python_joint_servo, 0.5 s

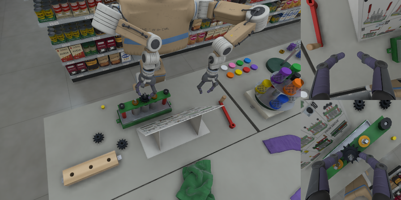R joints 120 2 -120 108 -65 10 -46, 386 -134 205, 21 -15 -97, -53 -85 1, 42, tips 0 -30 146, 0 29 147. L joints 110 34 -124 118 -60 -7 -102, 386 250 146, 19 -1 -98, -4 -100 1, 31, tips 0 24 146, 0 -23 146. Torso joints 594. Base. Camera 885 -230 944, -52 14 -84, 20 98 3
right.servo_j([2.097, 0.029, -2.100, 1.888, -1.135, 0.171, -0.800])
right.gripper.move(0.042)
right.move_thumb(0.000, -0.030, 0.146)
right.move_index(0.000, 0.029, 0.147)
left.servo_j([1.916, 0.585, -2.159, 2.057, -1.050, -0.119, -1.778])
left.gripper.move(0.031)
left.move_thumb(0.000, 0.024, 0.146)
left.move_index(0.000, -0.023, 0.146)
torso.move(0.594)
base.move(0.000, 0.000, 0.000)

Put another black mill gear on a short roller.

right.servo_j([2.150, 0.292, -2.240, 1.935, -1.060, 0.035, -1.234])
right.gripper.move(0.045)
right.move_thumb(0.000, -0.031, 0.146)
right.move_index(0.000, 0.030, 0.147)
left.servo_j([1.916, 0.585, -2.159, 2.056, -1.050, -0.118, -1.779])
left.move_index(0.000, -0.024, 0.146)
